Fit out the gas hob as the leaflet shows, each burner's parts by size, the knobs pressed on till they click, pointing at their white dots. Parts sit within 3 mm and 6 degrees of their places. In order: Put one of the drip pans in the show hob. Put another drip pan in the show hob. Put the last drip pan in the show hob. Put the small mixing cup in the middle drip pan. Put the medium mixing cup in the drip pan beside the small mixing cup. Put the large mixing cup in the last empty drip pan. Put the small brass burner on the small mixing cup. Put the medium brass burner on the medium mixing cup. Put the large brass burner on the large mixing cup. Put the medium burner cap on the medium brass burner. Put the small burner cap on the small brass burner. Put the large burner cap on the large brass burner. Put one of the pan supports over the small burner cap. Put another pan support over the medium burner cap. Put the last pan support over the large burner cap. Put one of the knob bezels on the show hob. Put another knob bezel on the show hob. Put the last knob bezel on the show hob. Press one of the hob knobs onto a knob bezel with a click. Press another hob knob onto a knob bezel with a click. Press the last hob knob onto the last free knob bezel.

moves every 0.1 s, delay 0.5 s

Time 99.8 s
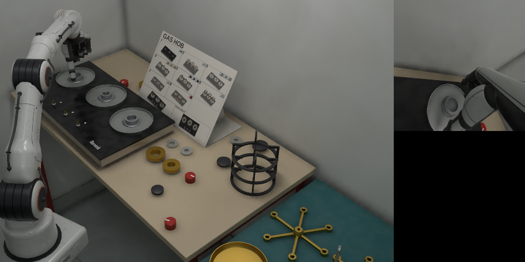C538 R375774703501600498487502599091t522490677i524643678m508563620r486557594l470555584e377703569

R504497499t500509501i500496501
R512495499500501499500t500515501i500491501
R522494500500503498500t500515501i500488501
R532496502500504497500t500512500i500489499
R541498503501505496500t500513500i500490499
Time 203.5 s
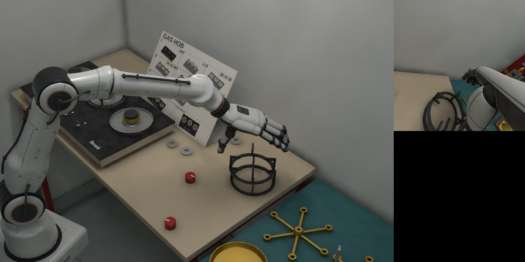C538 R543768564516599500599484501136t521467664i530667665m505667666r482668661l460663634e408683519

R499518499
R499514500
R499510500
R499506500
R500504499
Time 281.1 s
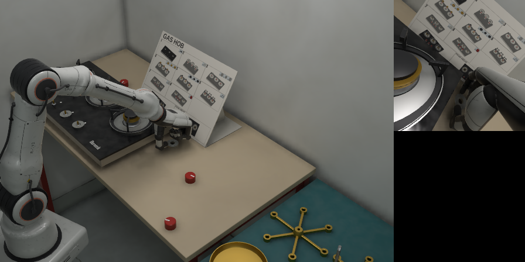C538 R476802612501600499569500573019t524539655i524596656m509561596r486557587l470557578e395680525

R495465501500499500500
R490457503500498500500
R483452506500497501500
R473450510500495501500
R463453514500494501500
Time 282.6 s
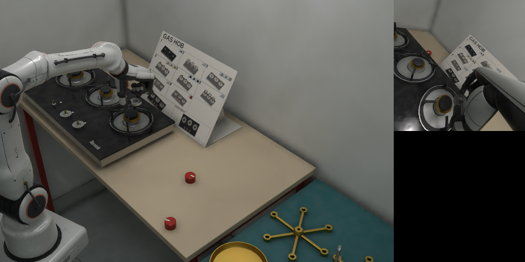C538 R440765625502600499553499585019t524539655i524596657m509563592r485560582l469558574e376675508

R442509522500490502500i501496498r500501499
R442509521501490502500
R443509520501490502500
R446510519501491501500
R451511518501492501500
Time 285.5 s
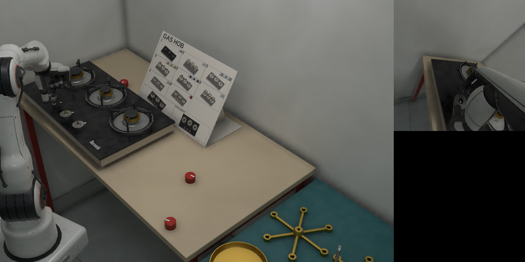C538 R361780656501600500509500600019t524539655i524596656m509563596r486558585l470557577e372678527

R501504499
R500504499
R500504499
R500505499
R501505499
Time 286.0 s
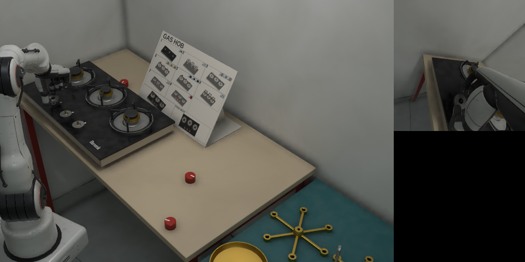C538 R361783656501600500509500600019t524539655i524596656m509563596r486558585l470557577e372678527

R501505499
R501505499
R500505499
R500504499t500501500m500500501l500500501
Ri500499500m500500501l500500501
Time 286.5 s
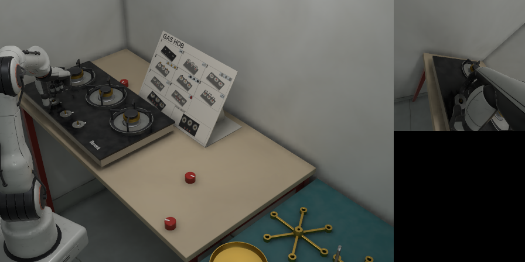C538 R361786656501600500509500600019t524539655i524596656m509563596r486558585l470557577e372679528

Rt500499500i500501500m500500499l500500499
Rt500498500i500502500m500500499l500500499
Rt500497500i500503500
Rt500497500i500503500
Rt499496500i499503500m500499505r500500503l501500502
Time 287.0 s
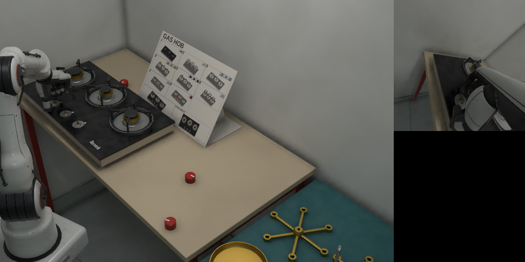C538 R361788656501600500509500600020t524538655i524596656m509563596r486558586l469557577e372679530

Rm500499507r500501504l500501504
Rm500500507r500501505l500500504
Rt500499500m500500505r500500503
Rt500499500r500499502l501500502
Rr500499502l501500502
Rm500500501r500499502
Rr500499502l500499501
Rl500499501
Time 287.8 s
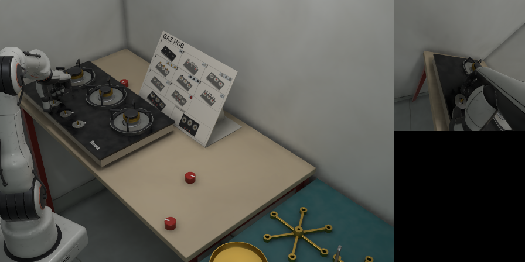C538 R361789656500600500509500600027t523533655i523601656m509562602r486559589l469557580e372679530

R501497499
R501490499l501499501
R500481497
R500472492
R501468484
R501469475
R501474469
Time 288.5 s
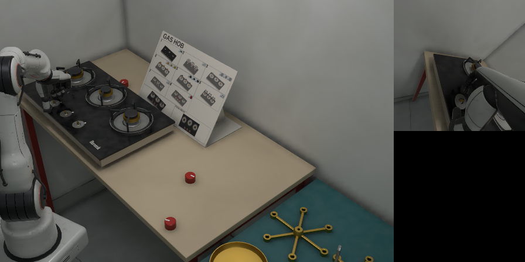C538 R361788656500600500509500600028t523532655i523601656m509562605r486557593l469556584e372679530

R501479471
R501485476499499500500
R501490483
R501494489
R501497495
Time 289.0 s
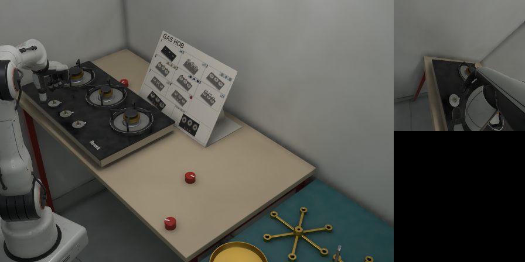C538 R361774649501600500509499600028t523532655i523601656m509562605r486557594l470555584e373676518

hold
hold
R501500499
Ri500501501
Rt501495507i500508510m499500509
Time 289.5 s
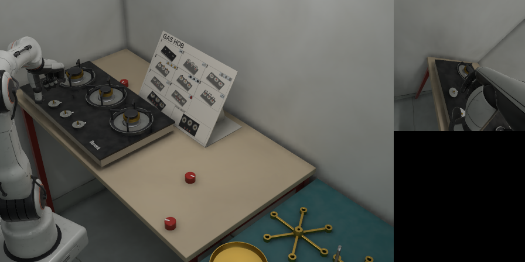C538 R361767638501600501508499600028t523532655i523601656m509562605r486557594l470555584e374675505

Rt500481518i501524520m498508535
Rt501468521i506537519m498543563
Rt501463513i507534509m500577559
Rt499472502i508516502m502569532
Rt497486498i505506499m502544506
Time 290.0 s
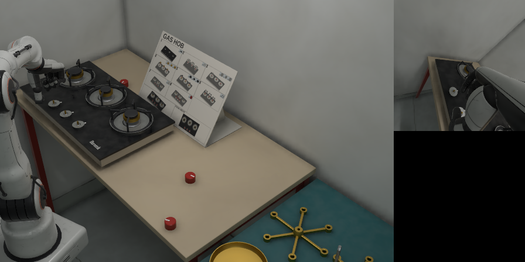C538 R361767638501600500508500600028t523532655i523602657m509562606r486557594l470555584e374675506

Rt497495498i503503499m501518499
hold
hold
Rt500499500
hold
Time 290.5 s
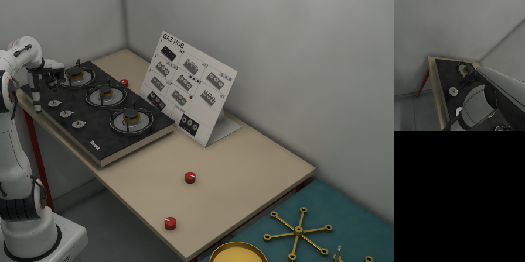C538 R361767638501600500508500600133t523487676i532645678m508637679r486557594l470555584e374675506

hold
hold
R504491497500502500500t500502501i501500500m500497500
R509483493500505500500t500508501i501494499m500492500
R517480487500509500500t500513501i500491499m500487500
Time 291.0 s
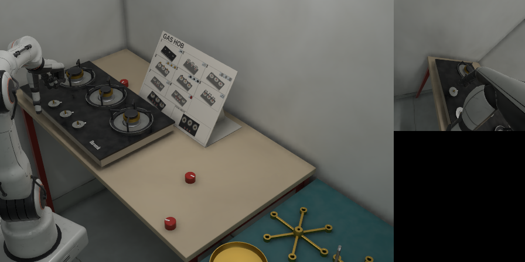C538 R361767638501600500508500600136t521484675i533645678m509649678r486557594l470555584e374675506

R525484481500514500500t500514501i500492499m500487500
R532489476500518500500t500509501i500491500m500487500
R536493473499520500500i500487500m500488500
R538498472499521499500i500488500m500488500
R539502472499522499500t500501498i500489500m500488500
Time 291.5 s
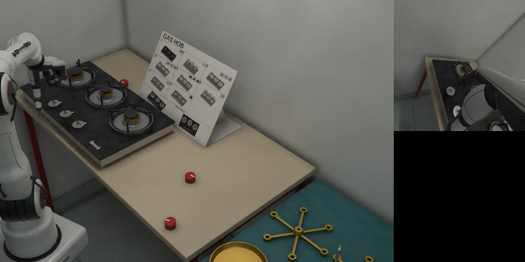C538 R364762636500600500514500599132t521488676i534639679m509643678r486557594l470555584e374675503

R538505471498522499500t500508499i500488500m500488500
R538507470498522499500t500510499i500488500m500488500
R537508470499522499500t500511500i500488500m500488500
R537509470499521499500t500512500i500488500m500488500
R537509469498522499500t500512500i500495500m500495500
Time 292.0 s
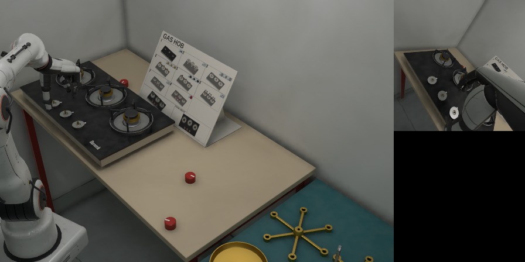C538 R382758623499600501548499588100t521500677i533622678m509622678r486557594l470555584e375676490

R536509469498522499500t500511500i500495500m500495500
R536509469498522498500t500511500i500497500
R535509469498521498500t500511500
R534509468498521499500t500502500i500498500m500498500
R534508467498522499500t500503499i500497499m500497499r500500496l500501497
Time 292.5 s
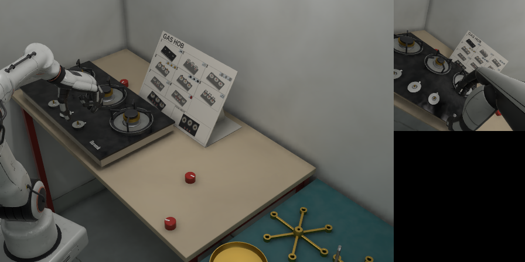C538 R402762607498600501579501562064t521517677i533603678m509603678r486557594l470555584e373678481

R534509466498522499500t500503500i501500500m501500500r499500500l500500501
R533509466499522499500i500499500m501500500r500500501l500500501
R533509466499522499500t500500501i500502501m500501501
R532509465498522499500t500501500
R532509465498522499500i500501500
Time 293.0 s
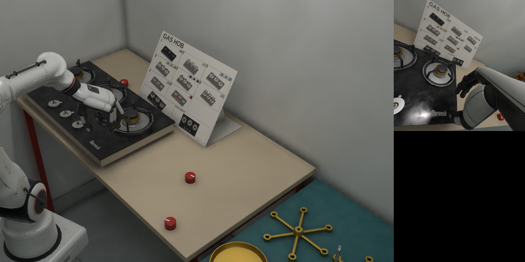C538 R421767590498600501597502525048t521530677i533599678m509599678r486557594l470555584e368680478

R531509464498522499500
R530509464498522499500
R530509463498522499500
R529509463498522499500
R528509462498522499500
